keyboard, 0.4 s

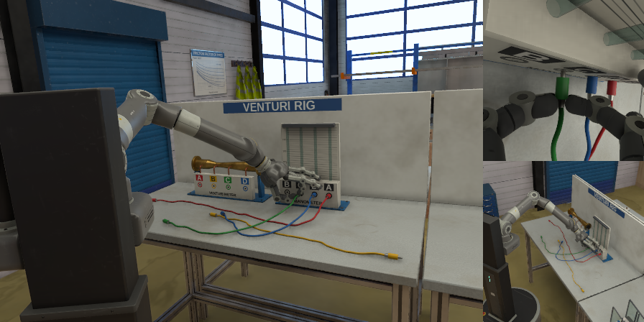R 192 420 1349, 69 71 12, 71 -64 -30, 7, tips 0 -18 158, 30 94 176, 0 12 161, -30 94 176. Base. Camera 479, -1 20 98, 100 6 0

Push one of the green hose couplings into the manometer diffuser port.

> d3 w4 x7 thumb 0 2 -1 middle 0 -2 -2
